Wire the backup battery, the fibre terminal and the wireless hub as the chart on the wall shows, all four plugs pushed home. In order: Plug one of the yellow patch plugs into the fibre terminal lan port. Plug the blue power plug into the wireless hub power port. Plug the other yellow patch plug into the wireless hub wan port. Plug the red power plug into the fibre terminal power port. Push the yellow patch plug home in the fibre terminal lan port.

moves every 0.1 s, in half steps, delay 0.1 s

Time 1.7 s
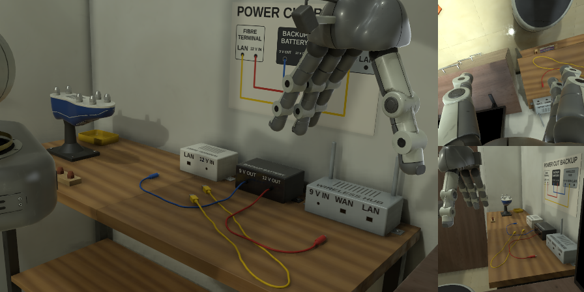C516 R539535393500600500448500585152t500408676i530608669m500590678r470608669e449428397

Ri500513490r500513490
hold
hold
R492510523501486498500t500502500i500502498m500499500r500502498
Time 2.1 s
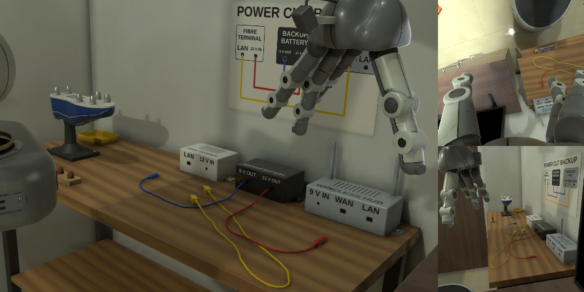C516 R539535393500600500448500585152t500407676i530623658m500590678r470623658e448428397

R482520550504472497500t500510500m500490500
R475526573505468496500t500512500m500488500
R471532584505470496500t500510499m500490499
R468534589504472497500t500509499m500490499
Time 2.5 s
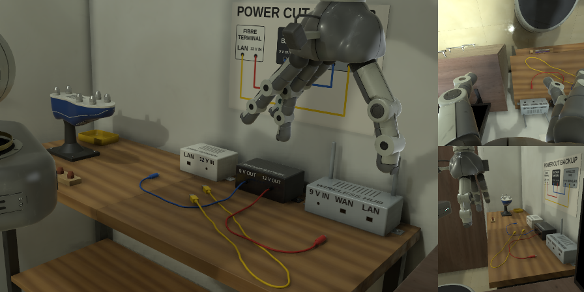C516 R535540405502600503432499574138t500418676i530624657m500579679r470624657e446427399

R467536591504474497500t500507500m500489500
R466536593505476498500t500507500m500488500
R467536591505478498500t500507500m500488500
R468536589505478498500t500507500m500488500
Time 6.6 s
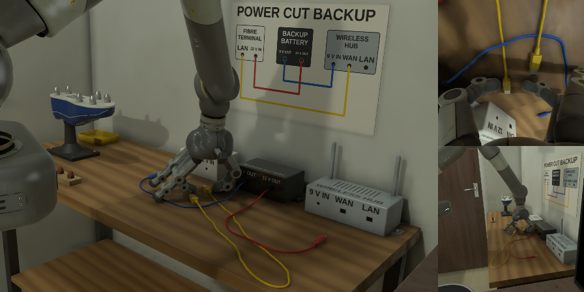C516 R492607528492598516404496472039t500468658i530622660m500530660r470622660e476466454

hold
Rt500503500m500495500
Rt500502500m500495500
Rt500502500m500495500
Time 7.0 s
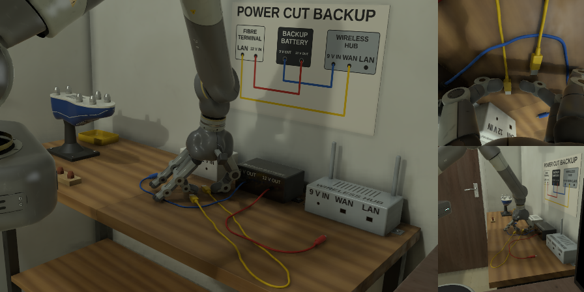C516 R492608528492598516404496472028t500473658i530621661m500525660r470621661e476466454

Rt500503500m500495500
Rt500504500m500495500
Rt500504500m500495500
Rt500504499m500495500
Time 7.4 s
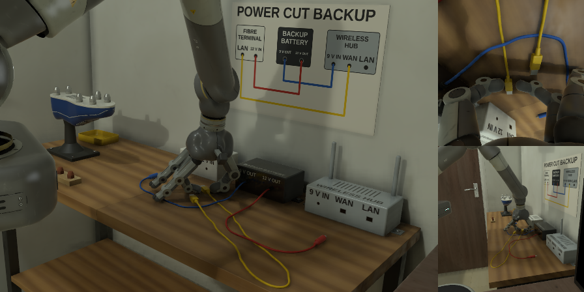C516 R492608528492598516404496472020t500476658i530621661m500519660r470621661e476466454

Rt500504499m500495500
Rt500504500m500495500
Rt500504498i500503497m500493496r500503497
Rt500512493i500500499m500481487r500500499
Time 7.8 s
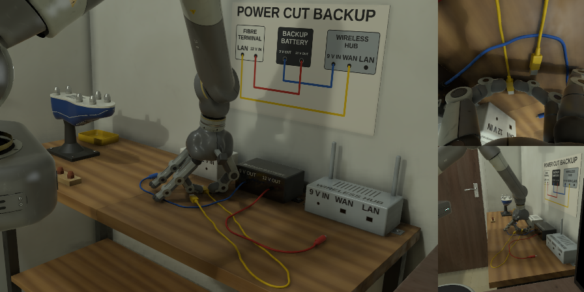C516 R492608528492598516404496472012t500479658i530621661m500514660r470621661e476466454

Rt500519487i500497503m500470477r500497503
Rt500520487i500494505m500469476r500494504
Rt500521487i500492506m500468476r500494504
R500500500500500500500t500519489m500470479r500495504
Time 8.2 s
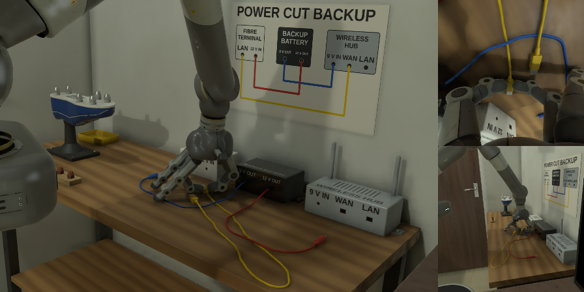C516 R492607528491598516404496472008t500481656i530618663m500513659r470615665e476467454

Rt500509496i500498502m500485492r500501500
Rt500499500i500502498m500499500r500504497
Rt500498500i500502499m500501500
Rt500497499i500502499m500502499r500502498
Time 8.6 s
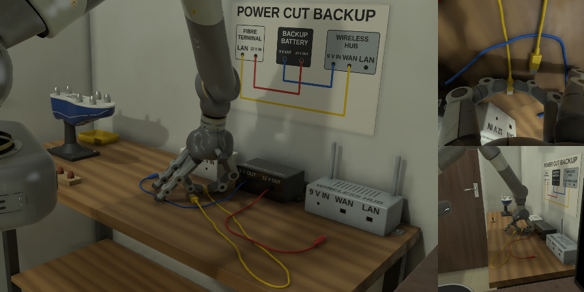C516 R492607528491598516404495472009t500481657i530617664m500513660r470613666e476467454

Rt500496500m500503499
Rt500494500i500502498m500507499r500505496
Ri500504496m500507501r500510492
Rt500499501i500506495m500505501r500509493
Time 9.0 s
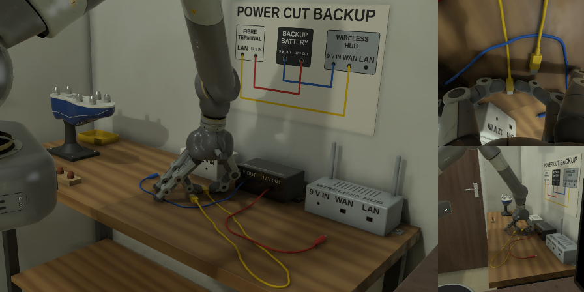C516 R492607528491598516404496472016t500477657i530619662m500516659r470611668e476467454

hold
Ri500502498r500505496
Rr500505496
Rr500505496
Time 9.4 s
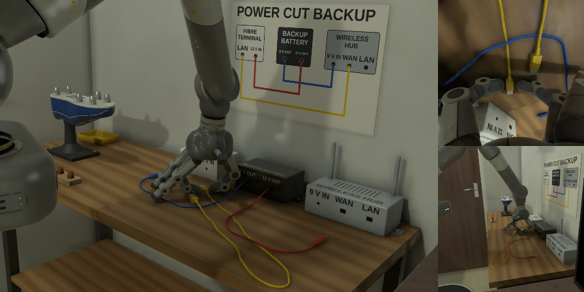C516 R492608528491598516404496472024t500475658i530625657m500522660r470617663e476467454

Rr500505495
Rr500504496
Rr500504496
R500484500
R500464500
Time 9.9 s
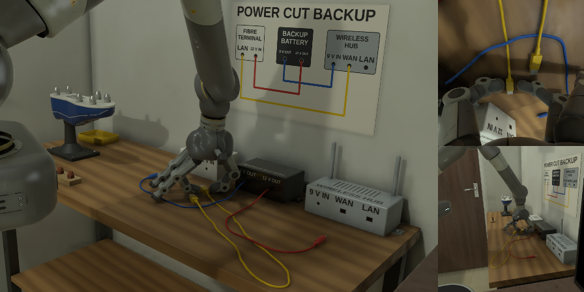C516 R492607528491598516404496472024t500475658i530624657m500522660r470621661e476467454

R500454500
R500456500
R501474498
R503490499
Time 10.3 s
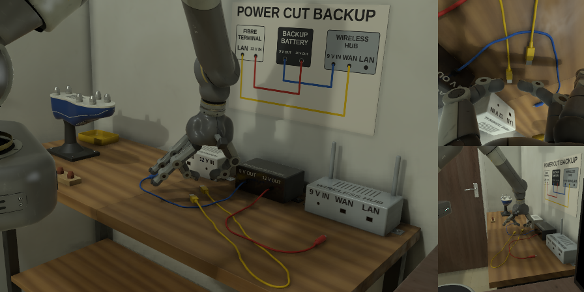C516 R492598528492598516404496472024t500475658i530624657m500522660r470621660e474461451

hold
hold
R498518499500502500500
R501536498499504502500
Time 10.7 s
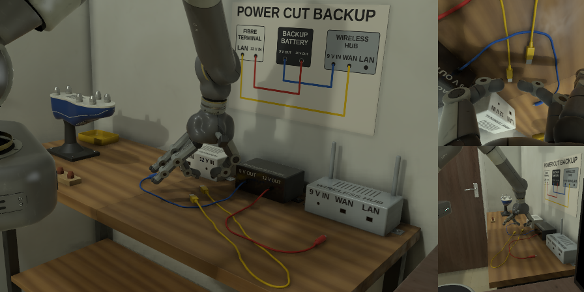C516 R492598528491598516404496472024t500475658i530624657m500522660r470621660e474461450

R501538498
R502530501
R500522500
R500516500
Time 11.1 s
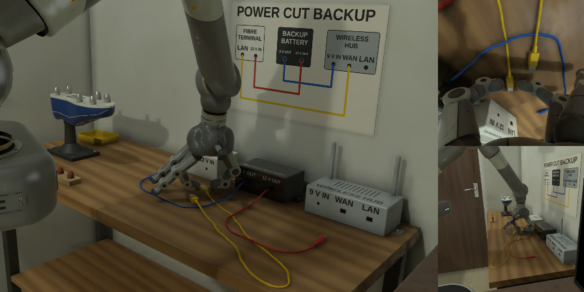C516 R492606528491598516404495474024t500475658i530624657m500522660r470621660e476465453

hold
hold
hold
Rt500505500m500495500r500504496
hold
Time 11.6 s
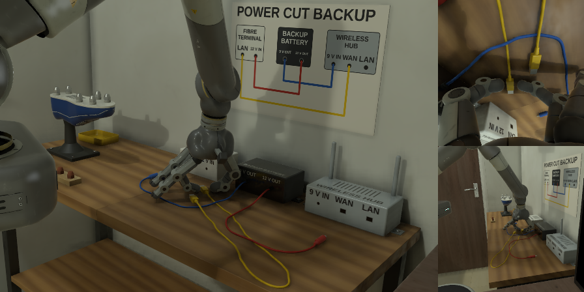C516 R492607528491598516404495474024t500475658i530624657m500522660r470621660e477467454

Rm500495500
Rt500504500m500495500
Rm500495500
Rt500503500m500495500
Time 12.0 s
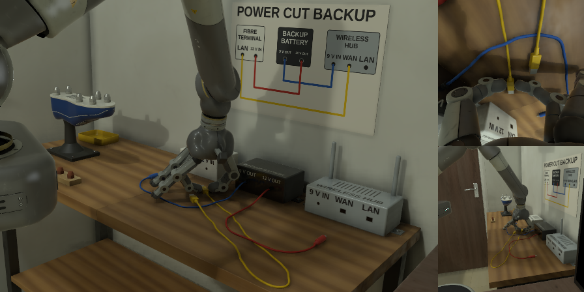C516 R492607528491598516404495474013t500480658i530624657m500516660r470620661e477467454

Rt500502498i500499501m500494497r500504497
R500502500t500511493i500495505m500481488r500501499
Rt500518487i500493506m500471477r500497503
Rt500520486i500492506m500469476r500492506
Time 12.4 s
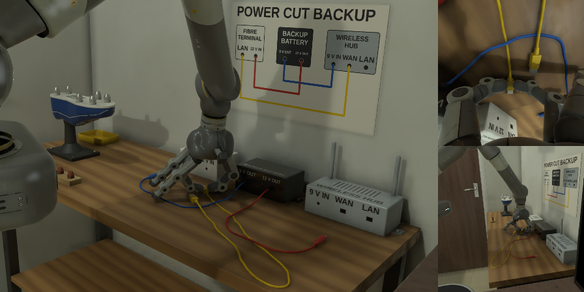C516 R492607528491598516404495474008t500482657i530622659m500513659r470621660e477467454

Rt500522486i500492506m500468476r500492506
Ri500492506m500467476r500492506
Ri500492505r500492505
Rt500522486i500492505m500466475r500492505
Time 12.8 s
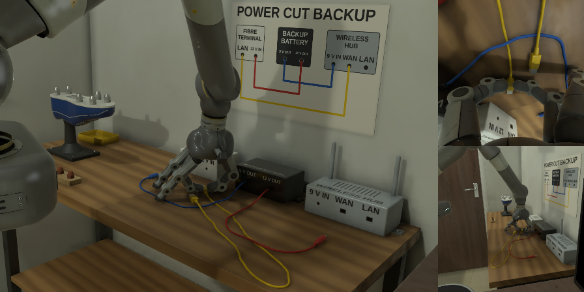C516 R492607528491598516404495474007t500483657i530614665m500513660r470612667e477467454

Ri500492505m500466474r500492505
Ri500492505r500492505
R500490500501504498500
R498470504501510498500
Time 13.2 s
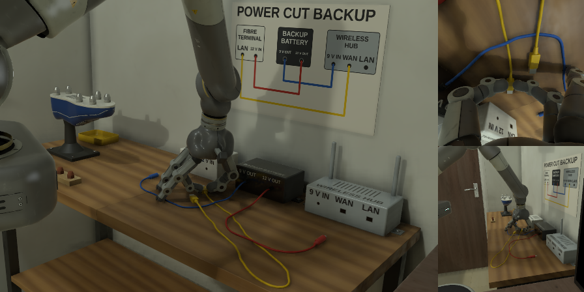C516 R492607528490598515404494474007t500483658i530611668m500513660r470602674e477467454

R491458509501520498500t500523485i500492505m500465474
R480458516501528498500i500492505e451462510
R471472525499534497500i500492504m500465473e447472524
R467488528499534497500e451484528
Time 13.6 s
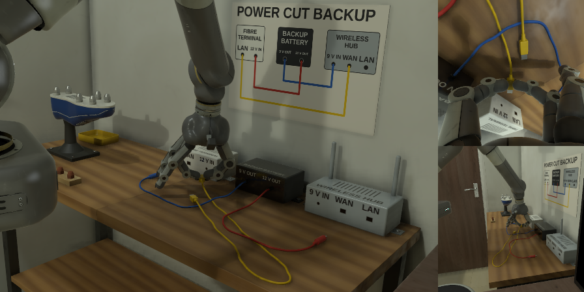C516 R489599531494598517400495492007t500483658i530600674m500513661r470600675e470460454

R468496530500534500500e454492530
R465500531500534500500i500498501m500465472
R462502532501534498500
R462502532501534498500
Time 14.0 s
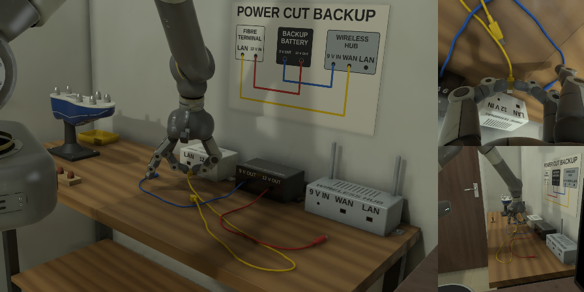C516 R481598537499598518402496519007t500483658i530596676m500513661r470600675e460458460

R464502533500534500500
R464502533500534500500
R465504531498534499500
R469504533499534497500
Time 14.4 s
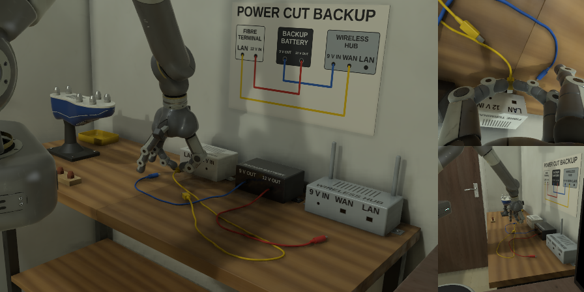C516 R473599545504598518410496544007t500483658i530595676m500513661r470600675e449459468

R478506536501532498500
R494512537500528500500
R503512529500518500500
R502506513501508498500
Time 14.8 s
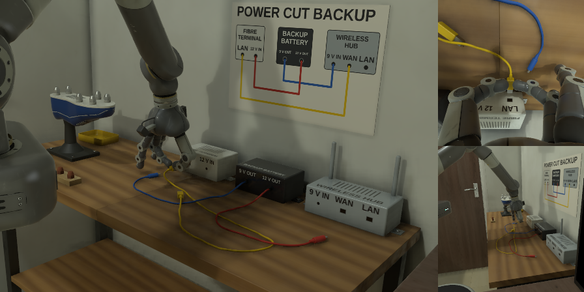C516 R470601553508598516423497564007t500483658i530595676m500513661r470600675e439463475

hold
hold
hold
R507498508496500503500
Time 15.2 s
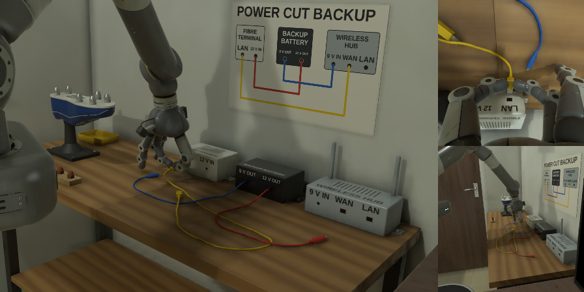C516 R470601554510598516424497565007t500483658i530595676m500513661r470600675e438464476

R513494514492500502500
R516496517493500501500
R512498516495500502500
R510498510
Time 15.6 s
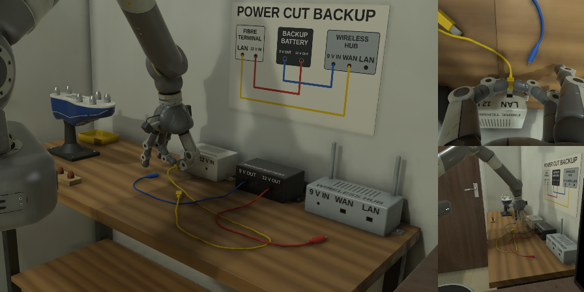C516 R473600556508599511424499565007t500483658i530595676m500513661r470600675e439468478

R510498510
R509500509
R506500506
R508498506
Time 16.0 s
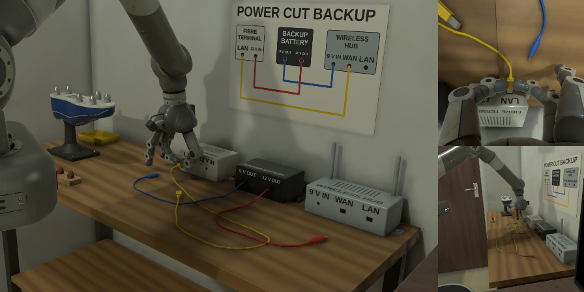C516 R475600559508599510424499565007t500483658i530595676m500513661r470600675e441470479

R507498508
hold
hold
hold
R506500506
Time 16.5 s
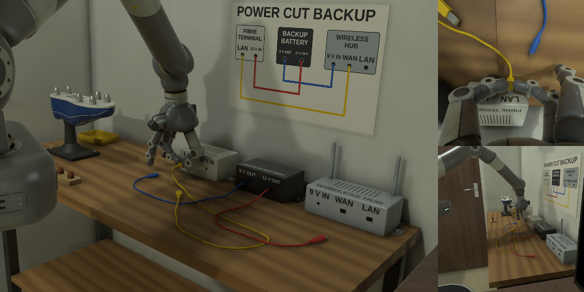C516 R475600559508599510424499565007t500483659i530595676m500513661r470600675e441471479

R509500509
R511500513
R513498514
R516498517
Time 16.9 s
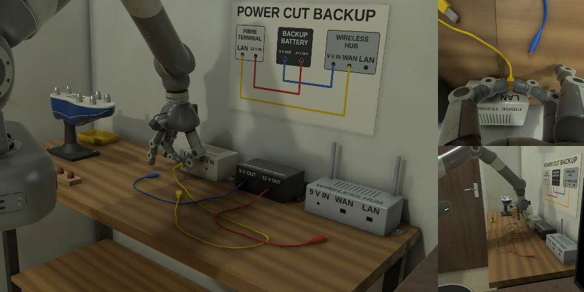C516 R476600560507599510424499565007t500483658i530595676m500513661r470600675e442472480

R516500517
R513498514
hold
hold
R508498506
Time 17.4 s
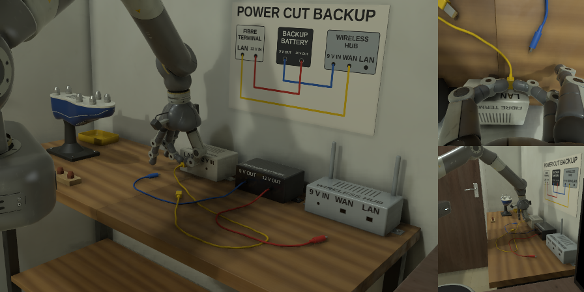C516 R477600561507599510424499566007t500483659i530595676m500513661r470600675e442474481

R504498502
R501498498
R497498496
hold
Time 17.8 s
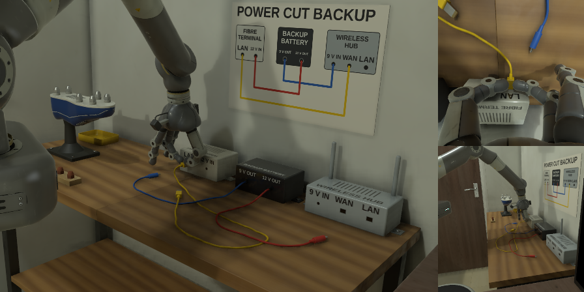C516 R477600561508599511424499565007t500484659i530595676m500513661r470600675e442473480

hold
Rt500517488m500472480
Rt500506496m500489494
Rt500499500m500501500
Rt500498500m500502500
Rt500496500m500504500
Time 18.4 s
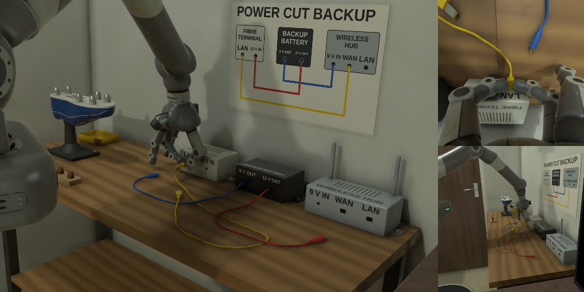C516 R477600561508599511424499565007t500483659i530595676m500513661r470600675e442472480

Rt500495500m500505500
Rt500493500i500515492m500508500r500512492
Ri500519489m500506499r500518488
Ri500518489r500519487
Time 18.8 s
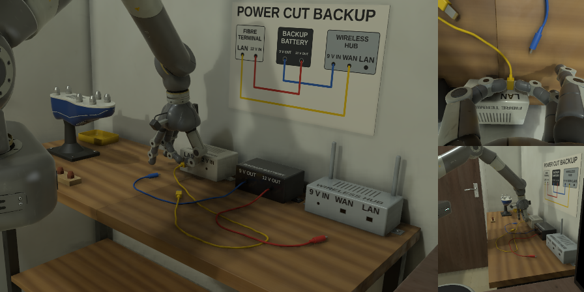C516 R477600561508599511424499565017t500479659i530598675m500519661r470602673e442472480

Rt500499499i500515489r500514490
Ri500512491r500508494
Rr500504497
Ri500504497r500502498
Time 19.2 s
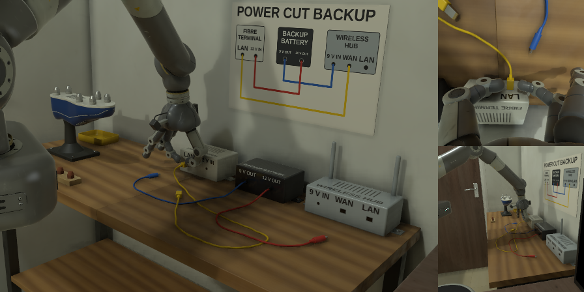C516 R477600561508599511424499565024t500476658i530620661m500523660r470622659e442472480

Ri500501499
Rr500502498
Ri500502498
hold
R499496497
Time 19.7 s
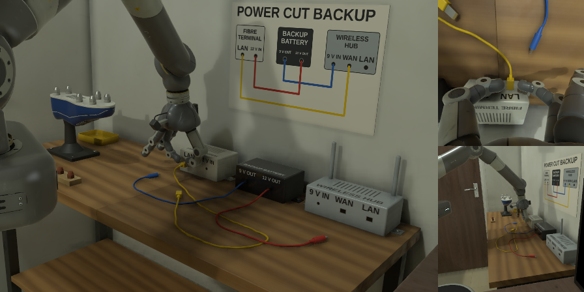C516 R477600561508599511424499565024t500476657i530623659m500523660r470622659e442472480

R495476493
R483454489
R461452484498506504500e471460482
R440466477496512507500
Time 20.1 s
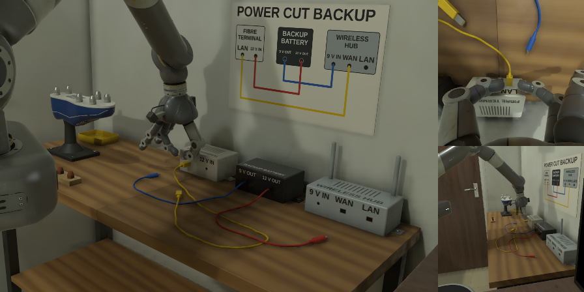C516 R474593559508599511425499566024t500476657i530623659m500523660r470622659e441468478

R433484477494518511500
R435496481495522513500
R449510486494522515500
R464520490495520513500
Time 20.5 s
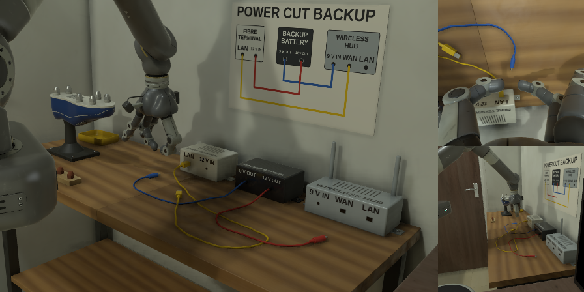C516 R459590554501600507435495576024t500476657i530623659m500523660r470622659e434462475

R482516495497512510500
R495504497500504504500
hold
hold
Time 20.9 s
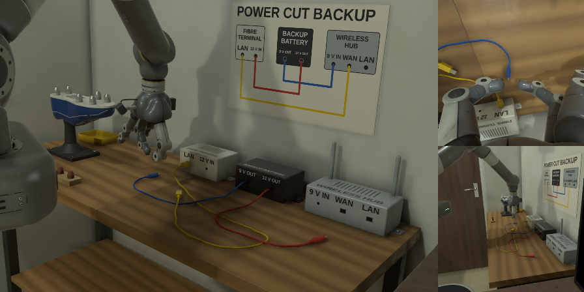C516 R456593553496600506442493581024t500476657i530623659m500523660r470622659e435463476

R502526501i500502498m500499499
R502550501t500502499i500501499m500496498r500501499
R500556500t500500501i500502498m500499500r500502498
R500546500t500502500i500501499m500496499r500501499
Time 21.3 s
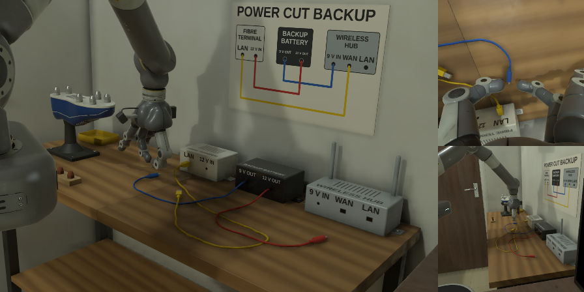C516 R456600553495600505442493581021t500476657i530622659m500521659r470622660e436466478

R498534499t500505498i500498502m500493497r500498501
R500522500t500501500i500504496m500501501r500505496
R498510499t500499501r500505496
R500502500i500505496r500503497
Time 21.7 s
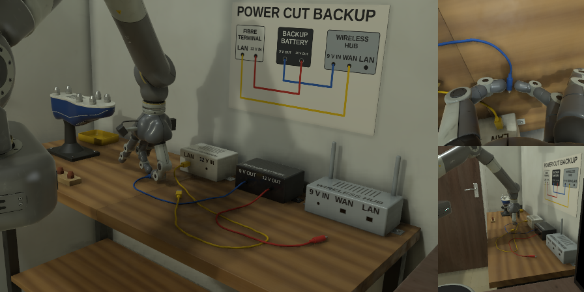C516 R456607553495600505442493581016t500479657i530621660m500518659r470620661e437471480

Ri500505496r500503497
Ri500503497
Rt500505500m500496500
Rt500506500m500495500
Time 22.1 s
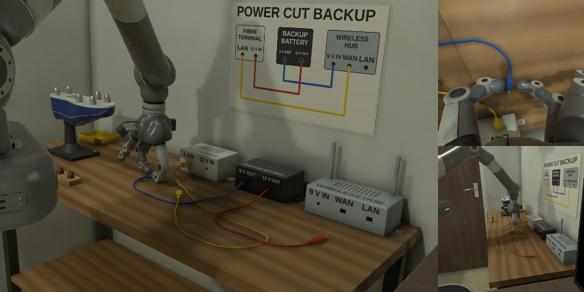C516 R456607554495600506442493581020t500477658i530624658m500521660r470624658e437471481

Ri500502498m500495500
Rt500504500m500495500
Rt500503500m500495500
Rt500503500m500495500
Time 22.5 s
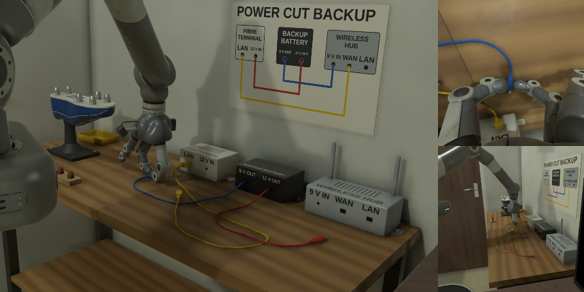C516 R456607553496600506442493581008t500483658i530622659m500515660r470624657e437471480

Rt500504500m500495500
Rt500502498i500502498m500495497r500499501
Ri500501499r500497503
Rt500503497i500500499m500493496r500496504
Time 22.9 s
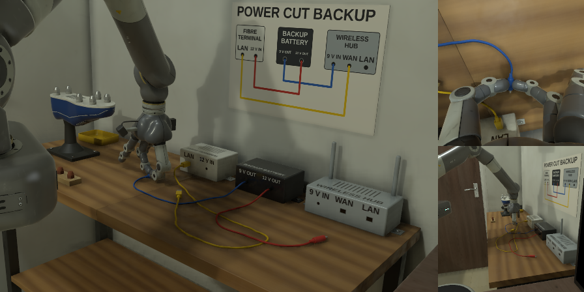C516 R456607553496600506442493581004t500484658i530622660m500512660r470624658e437471480

Rt500504498i500500499r500496503
Rt500505498i500500499m500493497r500498501
Ri500502498r500499501
R501496498i500503497m500492496r500497503
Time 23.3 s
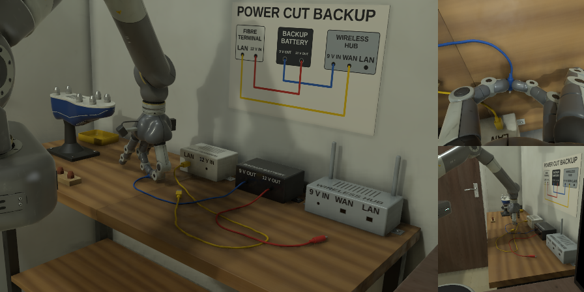C516 R456607553496600506442493581004t500484658i530616664m500512660r470619661e437471480

R508478493t500506497i500504497m500491495r500495504
R519458485502498501500i500504497m500490495r500499500
R542452468505494503500
R565456451507494504500t500507496i500501499m500488494r500498501e539454453
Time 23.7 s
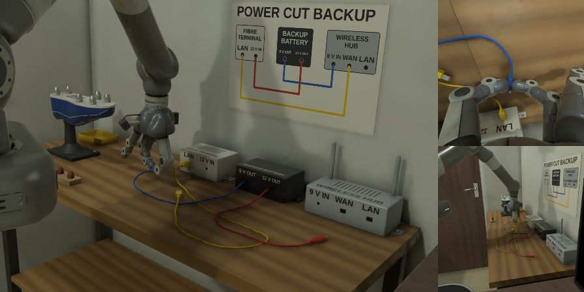C516 R458602552495600506441492580004t500485658i530617664m500512660r470616664e438467478

R578468440507494504500
R582478435505494503500t500508495m500487492r500495504
R585486434505494503500t500509495i500498501m500486492
R585492434504494505500i500497502m500485491
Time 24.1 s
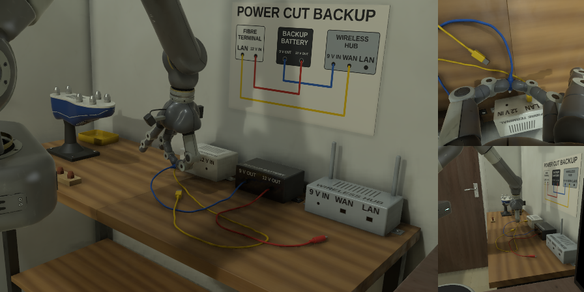C516 R474595540493599512437487577004t500484658i530618663m500511661r470614665e449458467

R585496434503494504500t500510495i500496503r500498501
R584498436504496502500t500510494i500495504m500484490r500498501
R585498434505496503500
R585500434504496505500t500511493m500482489r500499501
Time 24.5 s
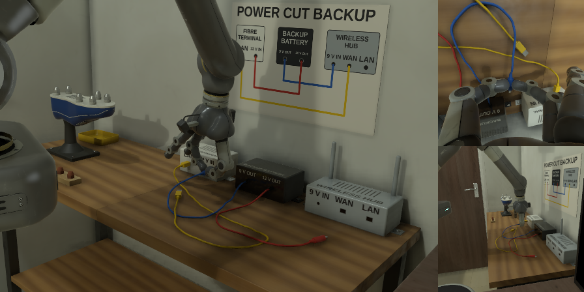C516 R495594524490598515434482573004t500485658i530613667m500511661r470611667e462456456

R587504435504496505500i500499500r500499501e552508458
R585506434505494503500t500512493i500500499m500481488r500498501
R585508434505494503500i500499500m500480487r500498501
R585510434505496503500t500513492i500497502r500498501
